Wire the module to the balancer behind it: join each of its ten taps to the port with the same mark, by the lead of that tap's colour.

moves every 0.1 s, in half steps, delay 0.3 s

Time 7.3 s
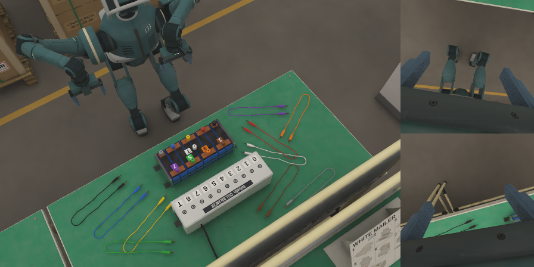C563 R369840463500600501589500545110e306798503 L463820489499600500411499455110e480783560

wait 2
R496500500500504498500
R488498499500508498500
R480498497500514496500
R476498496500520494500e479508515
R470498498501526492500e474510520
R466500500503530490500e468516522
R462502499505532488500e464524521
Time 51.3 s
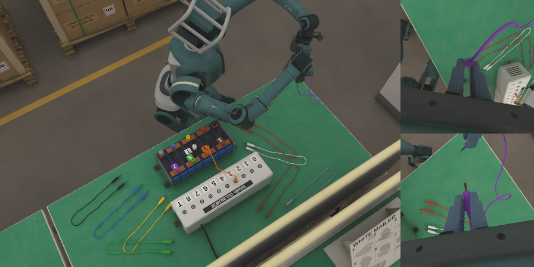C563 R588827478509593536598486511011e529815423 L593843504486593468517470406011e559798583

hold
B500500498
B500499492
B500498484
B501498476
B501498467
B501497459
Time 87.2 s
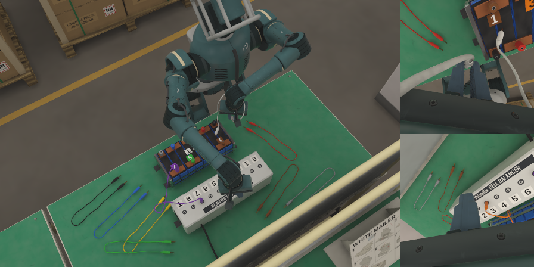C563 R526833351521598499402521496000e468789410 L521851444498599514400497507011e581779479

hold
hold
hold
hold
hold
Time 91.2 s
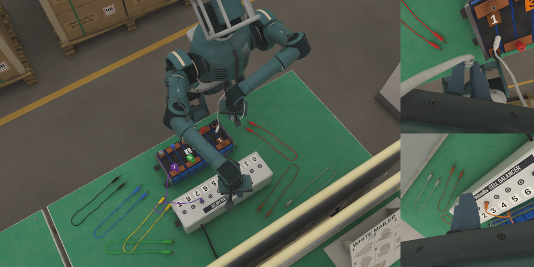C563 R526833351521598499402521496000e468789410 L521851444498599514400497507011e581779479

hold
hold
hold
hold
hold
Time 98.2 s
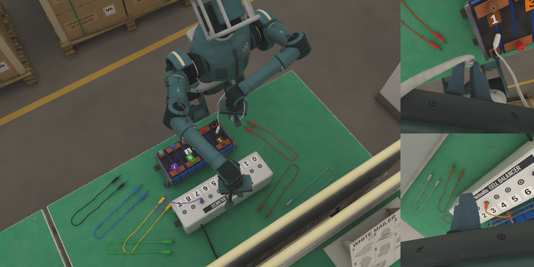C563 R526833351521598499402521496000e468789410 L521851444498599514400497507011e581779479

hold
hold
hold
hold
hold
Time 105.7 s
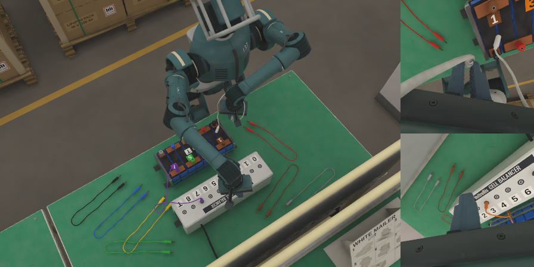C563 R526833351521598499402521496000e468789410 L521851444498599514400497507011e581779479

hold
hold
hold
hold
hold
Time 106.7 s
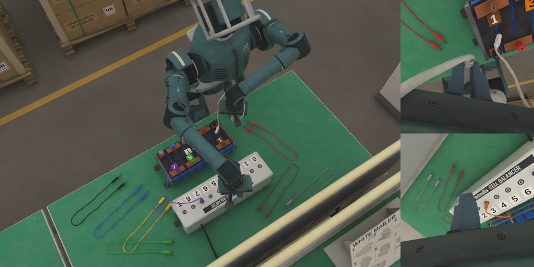C563 R526833351521598499402521496000e468789410 L521851444498599514400497507011e581779479

hold
hold
hold
hold
hold
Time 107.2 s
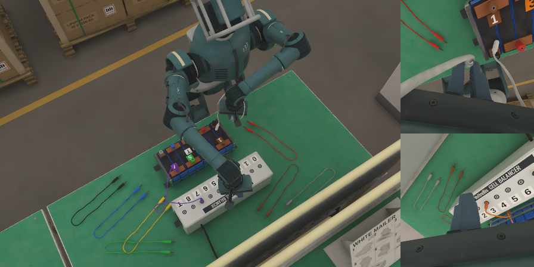C563 R526833351521598499402521496000e468789410 L521851444498599514400497507011e581779479

hold
hold
hold
hold
hold
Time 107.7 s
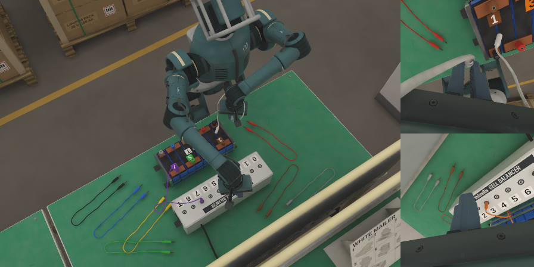C563 R526833351521598499402521496000e468789410 L521851444498599514400497507011e581779479

hold
hold
hold
hold
hold
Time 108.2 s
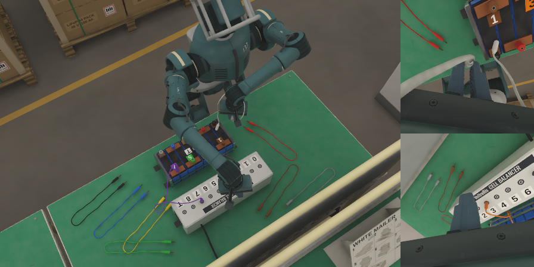C563 R526833351521598499402521496000e468789410 L521851444498599514400497507011e581779479

hold
hold
hold
hold
hold
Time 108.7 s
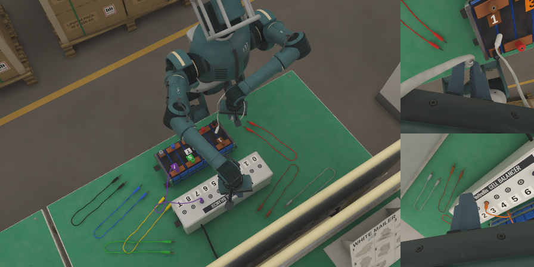C563 R526833351521598499402521496000e468789410 L521851444498599514400497507011e581779479

hold
hold
hold
hold
hold
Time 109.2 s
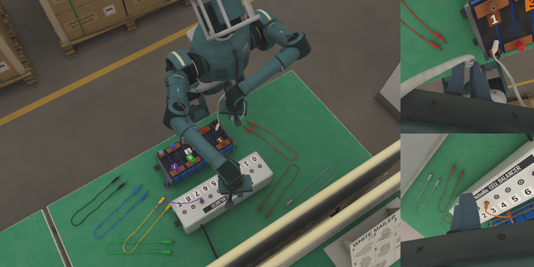C563 R526833351521598499402521496000e468789410 L521851444498599514400497507011e581779479

hold
hold
hold
hold
hold
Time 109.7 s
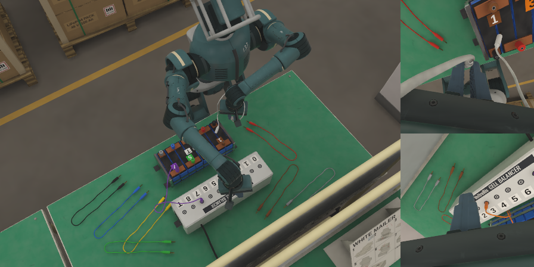C563 R526833351521598499402521496000e468789410 L521851444498599514400497507011e581779479

hold
R498498504500498502540 L514490501
R495496508500494502540 L532480502498500498500
R493494514498490504540 L556466504494500498500
R488490521495484508533 L578456506492500497500
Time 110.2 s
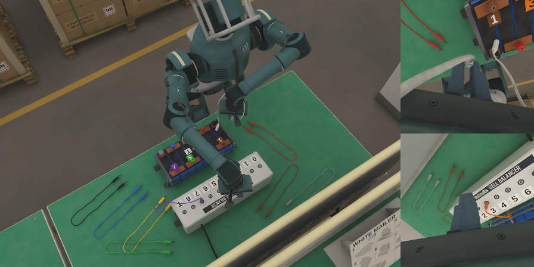C563 R526833351521598499402521496000e468789410 L522851444498599514400497507011e582778479

R486486527495480510500 L594464507490500497500e568478555
R486486531495478510500 L602482509490502497500e572486557
R485486537493472510500 L605496512492502499500e576498558
R483484545489468511500 L605504514494502500500e576508560
R484482551487464511500 L603508515494502500500e572516561
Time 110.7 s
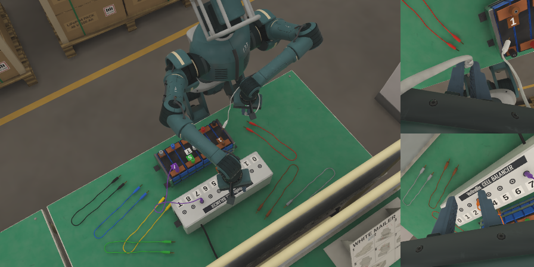C563 R523830356515599498403515482043e463785412 L541843445500600506400500508011e599773492

R486482553487460509500 L603510515492502499500e568520565
R488486555486458505500 L605512514492502501500e563522567
R490490559486458499500 L605514514492504501500e559528566
R493496564488456495500 L603518511492504499500e553532566
R497500566489452491500 L602522507490504499500e546536563
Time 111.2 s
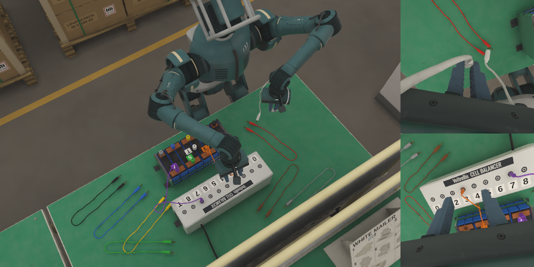C563 R519826369508599491414503450044e451779417 L570844449500600499400500510011e618778509

R503502572489448487500 L598528497486506501500e542542561
R506504583489446483500 L593540491482506503500e538548557
R512506587489446481500 L575562483476504502500e535552549
R516508587491448479500 L558580480472504504500e529556540
R522510588494446475500 L546584473466504506500
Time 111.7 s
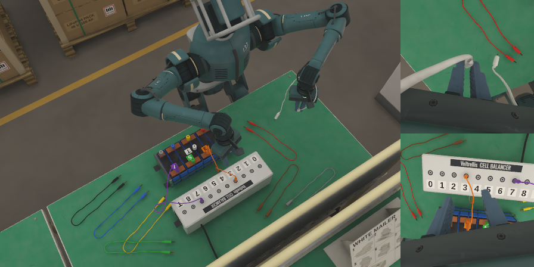C563 R518825388522596485445500417044e433783421 L598851450498599488401500515011e631789526

R528510588496446474500 L539574463459502507500
R530510582498448474500 L522540443455500509500
R533512577500450474500 L505504426451500509500
R531516568504454476500 L488482415447500508500
R533518565506456476500 L478474412447500510500
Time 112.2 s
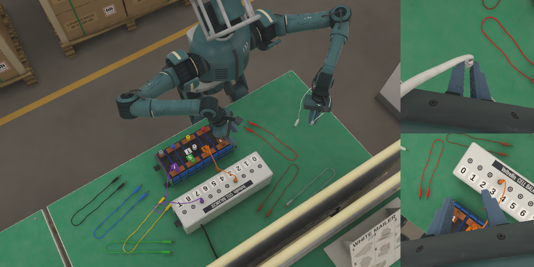C563 R524827412548587496493499400044e423792422 L613871443493591459402500517011e638804536

R536522563508456476500e509516489 L476468416447500510500
R536526559508458478500e515516483 L477464424447500510500
R536530555507462480500 L481456432447502512500
R534530551509464483500 L482446439447502512500
R529528542509470485500 L486436445447500510500
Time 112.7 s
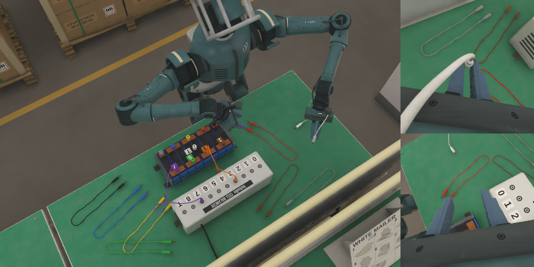C563 R533832431563574523535500406044e424799419 L610866421487561422402501517011e639813533

R526524534509474487500 L489426451447500510500
R522520530509478489500 L493418457449500510500
R518518523507482490500 L495418464453498511500
R513514517504488494500 L498436476463498509500
R507506511502494496500 L501456486473498506500
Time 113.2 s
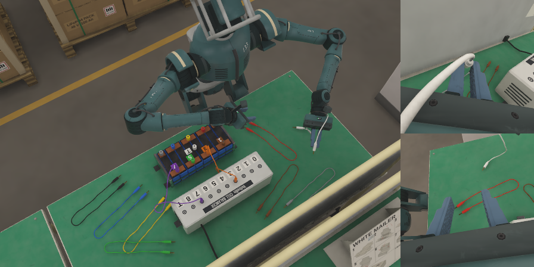C563 R541839443563562548561500420044e432805412 L606850406482516403402501519011e636839531

R504502504 L501476492
L498492498496500502500
hold
hold
R500500500
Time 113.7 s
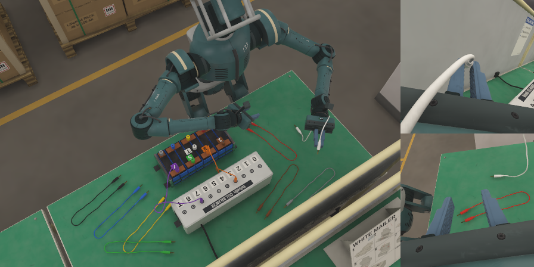C563 R544842446561557554567500425044e435807411 L606838401483492402402501517011e631853528

hold
hold
hold
hold
hold
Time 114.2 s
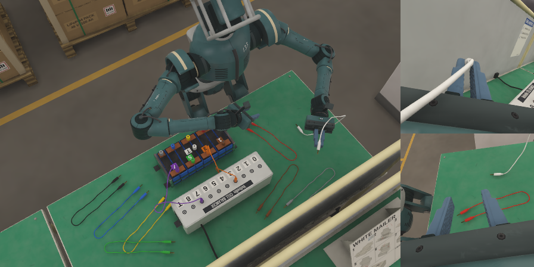C563 R544842446561557554566500425044e435807411 L606838402482491402402500518011e631853528

R502500498 L502498502504500506500
R502500494 L506498504509498513500e504496504
R505500488 L509496509514498523500
R507500484 L511494515520498532500e509486513
R509500483 L513494517523498536500
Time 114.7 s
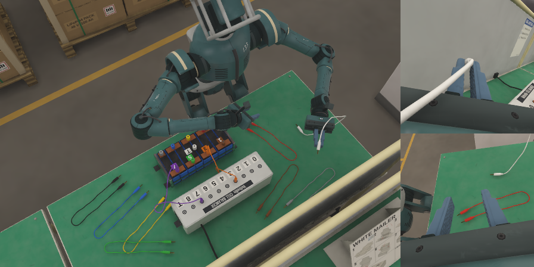C563 R544842446561557554566500425044e435807411 L606838402483493402402496517011e631852528

R509500483500502500500 L511494517523498536500
R509500483 L513494517523498538500
R509500483500502500500e506492498 L513496519523498538500
R509500481 L515496521525498536500
R509500481500502500500 L515496521527496536500
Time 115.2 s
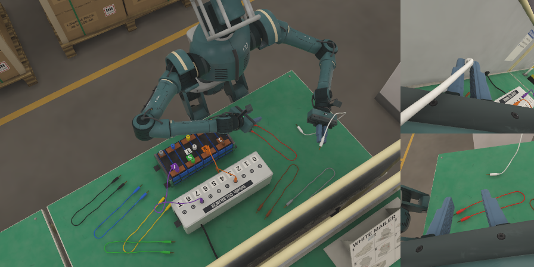C563 R546842441562557554566500425044e437808410 L609836406485507401407464511011e635846532

R509500481 L515496521528494534500
R509500483500502500500 L514498523530494532500
R509500483 L516498525532492528500
R509500483500502500500 L518498527536488523500
R509500483 L520500528539486519500
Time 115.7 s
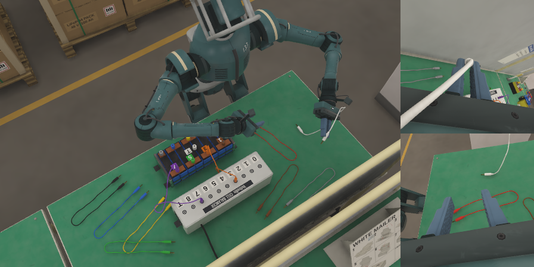C563 R549842436563557553565500424044e439807409 L613835412484526405425434495011e638837536

R509500481500502500500 L520500530539486515500
R509500481 L520502530539486511500
R509500483500502500500 L520502530542486507500
R509500483 L522502532544486503500
R509500483500502500500 L522504532544486501500
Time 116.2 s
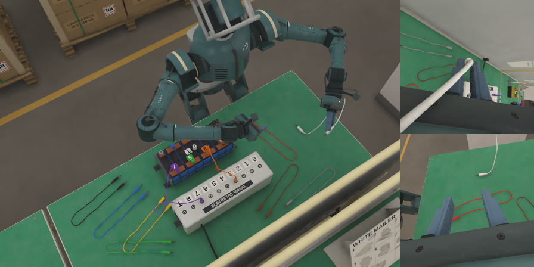C563 R551842431563557552564500423044e441808408 L618835420487554417442428462011e639829534

R509500483 L522504532542484499500
R509500481500502500500 L522502534542484499500
R507500480 L520500535544486499500
R507500482500502500500 L520500535544486499500e490460465
R509500483 L521500536542486499500e490462471
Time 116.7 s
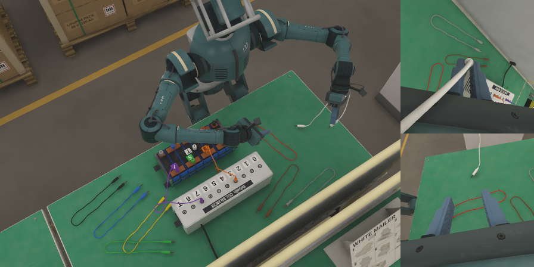C563 R554842426564557551563500422044e444808407 L624835428495582443451448430011e638821526

R509500483500502500500 L521500538542486499500
R509500483 L521500538542486499500
R509500483500502500500 L520498535538486499500e486460473
R507500486 L514498527530490500500e489464487
R503500492 L509498519518494501500e493476489
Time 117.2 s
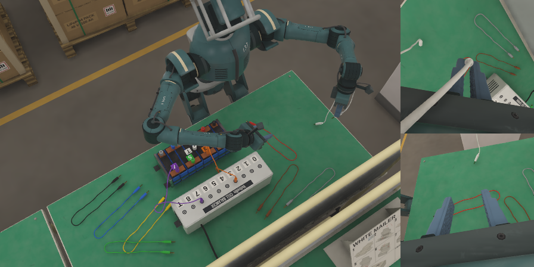C563 R556842422565557550561500421044e447809407 L629835438500598480462482409011e635812516

L503500510510496501500
hold
hold
hold
hold
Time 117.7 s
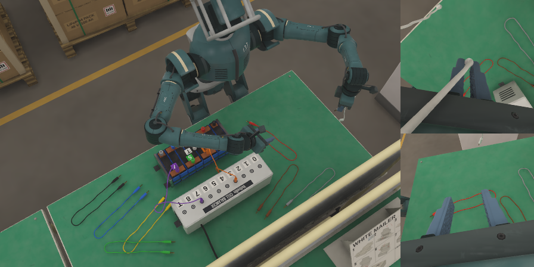C563 R558842419565557550561500421044e448809406 L632835444500600500469500405011e633806514

hold
hold
hold
hold
hold
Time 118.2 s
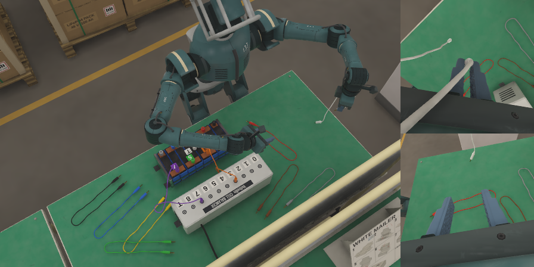C563 R558842419565557550561500421044e448809406 L632835444500600500469500405011e633806514

hold
hold
hold
hold
hold
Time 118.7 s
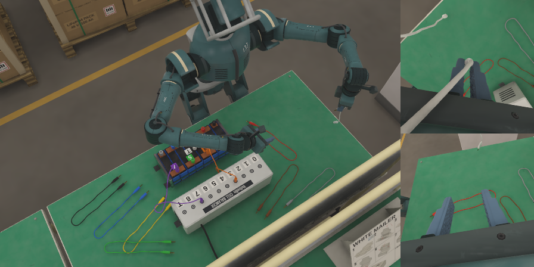C563 R558842419565557550561500421044e448809406 L632835444500600500469500405011e633806514

hold
hold
hold
hold
hold
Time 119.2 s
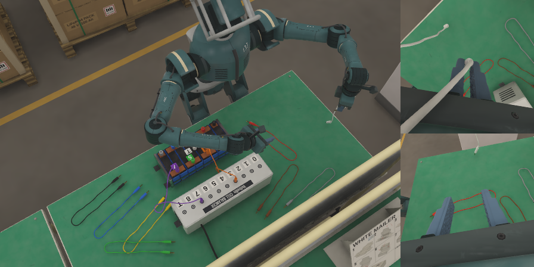C563 R557842419565557550561500421044e448809406 L632835444500600500469500405011e633806514

hold
hold
hold
hold
hold
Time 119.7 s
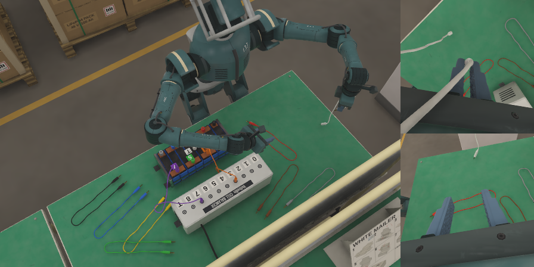C563 R557842419565557550561500421044e448809406 L632835444500600500469500405011e633806514

hold
hold
hold
hold
hold
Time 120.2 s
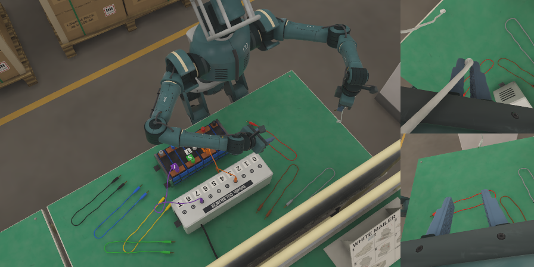C563 R558842419565557550561500421044e448809406 L632835444500600500469500405011e633806514

hold
hold
hold
hold
hold
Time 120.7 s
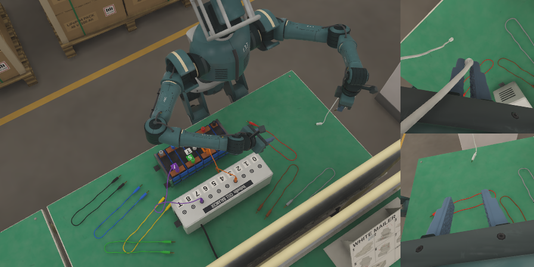C563 R558842419565557550561500421044e448809406 L632835444500600500469500405011e633806514

hold
hold
hold
hold
hold
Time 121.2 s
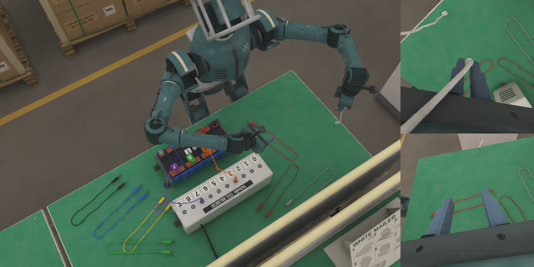C563 R558842419565557550561500421044e448809406 L632835444500600500469500405011e633806514

hold
hold
hold
hold
hold
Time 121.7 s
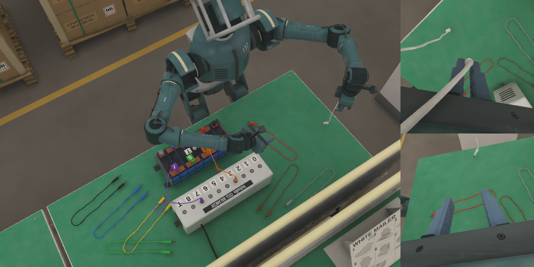C563 R558842419565557550561500421044e448809406 L632835444500600500469500405011e633806514

hold
hold
hold
hold
hold
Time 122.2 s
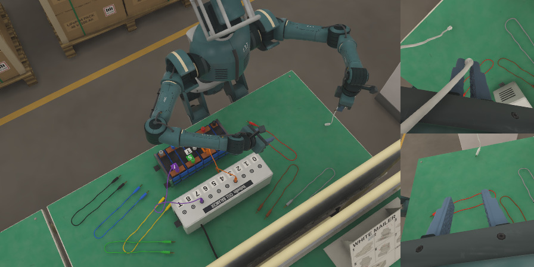C563 R558842419565557550561500421044e448809406 L632835444500600500469500405011e633806514

hold
hold
hold
hold
hold
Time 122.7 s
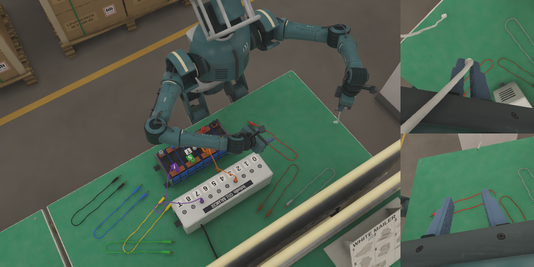C563 R558842419565557550561500421044e448809406 L632835444500600500469500405011e633806514

hold
hold
hold
hold
hold
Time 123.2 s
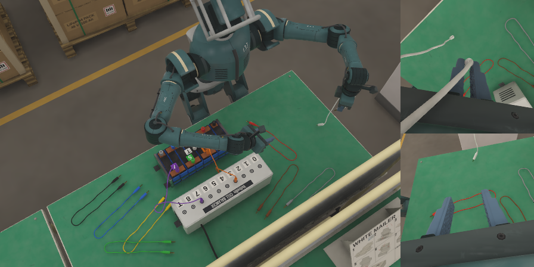C563 R558842419565557550561500421044e448809406 L632835444500600500469500405011e633806514

hold
hold
hold
hold
hold
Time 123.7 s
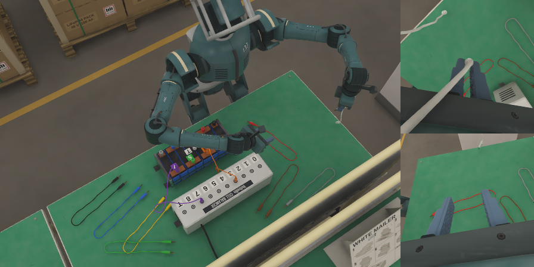C563 R558842419565557550561500421044e448809406 L632835444500600500469500405011e633806514

hold
hold
hold
hold
hold
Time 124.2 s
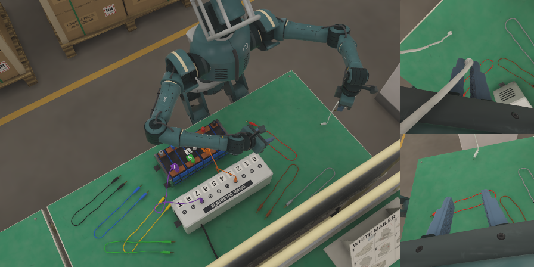C563 R558842419565557550561500421044e448809406 L632835444500600500469500405011e633806514

hold
hold
hold
hold
hold
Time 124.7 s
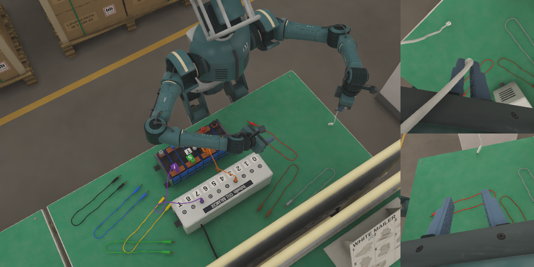C563 R558842419565557550561500421044e448809406 L632835444500600500469500405011e633806514

hold
hold
hold
hold
hold
